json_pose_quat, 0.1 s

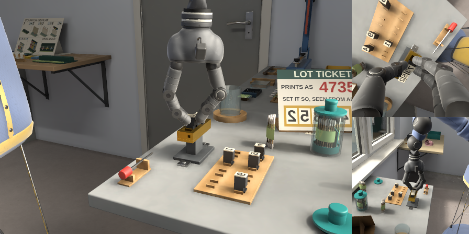R 591 80 103, -5 1 -100, -98 -17 5, 11, tips 0 -18 177, 15 14 177, -15 18 178. Camera 669 -582 311, -16 94 -31, 99 16 -2
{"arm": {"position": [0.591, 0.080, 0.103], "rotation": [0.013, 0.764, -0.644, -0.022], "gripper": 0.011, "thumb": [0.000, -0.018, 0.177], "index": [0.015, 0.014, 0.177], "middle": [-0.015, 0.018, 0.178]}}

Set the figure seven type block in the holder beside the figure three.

{"arm": {"position": [0.591, 0.080, 0.099], "gripper": 0.000, "thumb": [0.000, -0.015, 0.176], "index": [0.015, 0.013, 0.177], "middle": [-0.015, 0.013, 0.177]}}
